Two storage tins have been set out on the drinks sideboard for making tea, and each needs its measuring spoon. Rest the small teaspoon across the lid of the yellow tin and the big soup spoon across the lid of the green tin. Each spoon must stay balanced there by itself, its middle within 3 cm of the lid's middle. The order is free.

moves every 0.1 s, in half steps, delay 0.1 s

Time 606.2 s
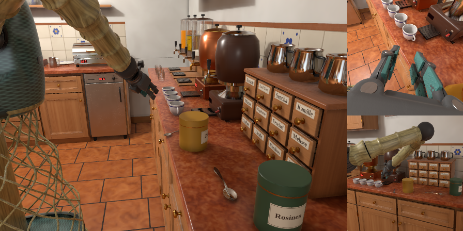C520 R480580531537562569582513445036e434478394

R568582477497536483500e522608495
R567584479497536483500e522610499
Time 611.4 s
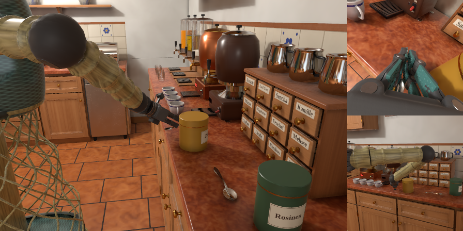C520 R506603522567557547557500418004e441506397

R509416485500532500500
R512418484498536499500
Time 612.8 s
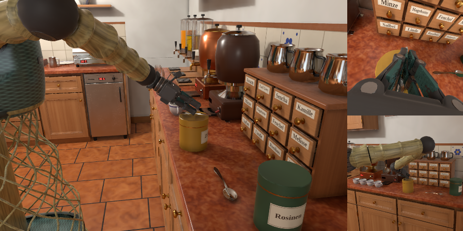C520 R523582494582557495494500400004e439495396

R499502502
hold
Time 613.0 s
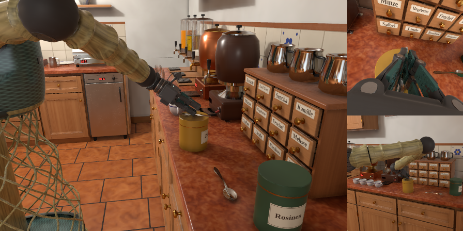C520 R523582494582557495494500400004e439495396

hold
R499500502500500500530
hold
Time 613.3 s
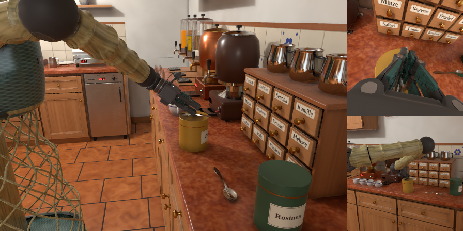C520 R523582494582557495494500400004e439495396

hold
R500500500
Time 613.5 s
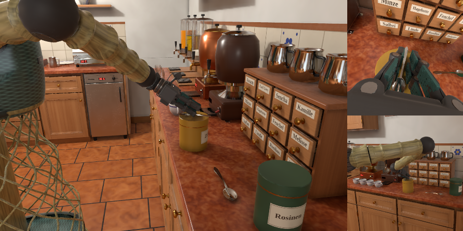C520 R523582494582557495494500400035e440495396

hold
hold
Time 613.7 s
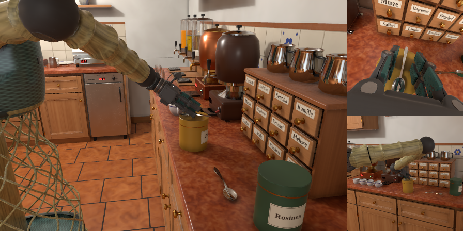C520 R523582494582557495494500400036e440495396

R496492498
R493478497
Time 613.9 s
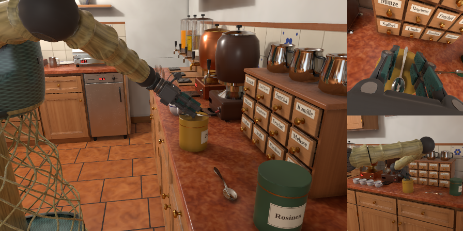C520 R523582494582557495494500400036e439494396

R493468477500504500500
R500464449500510500500
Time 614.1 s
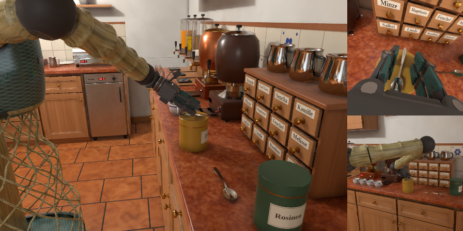C520 R522578492582557494493500400036e437493394

R509474429502518501500
R514490427502528501500
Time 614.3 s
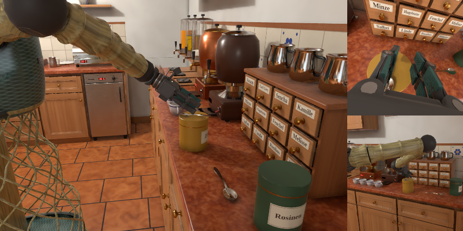C520 R523575484581557489487501401036e434492390

R519504431501536503500
R522512439501538503500
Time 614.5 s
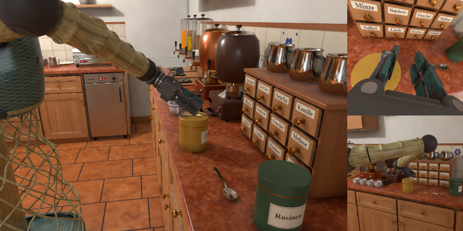C520 R525576477579558479474501403036e433492389

R520516439499538502500
R518520438500538500500
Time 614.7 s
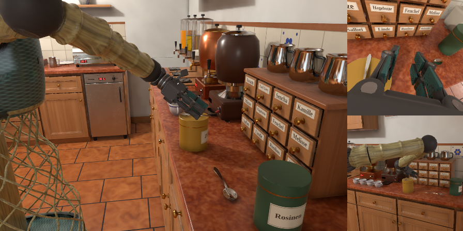C520 R527577470575559469461501408036e434493390

R520522439502538501500
R522524439501538503500
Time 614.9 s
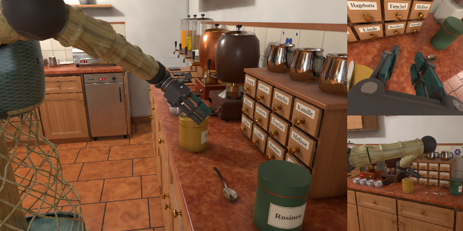C520 R529580463569559459448502414036e436494392

R523526442501536503500
R522528444502536501500
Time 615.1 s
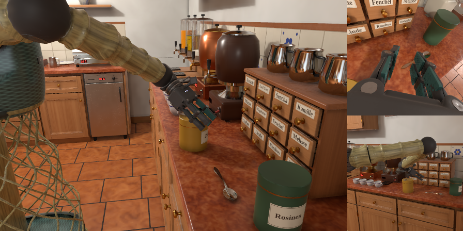C520 R531583456563560450437501422036e437496393

R519530445502538501500
R519534445499538502500
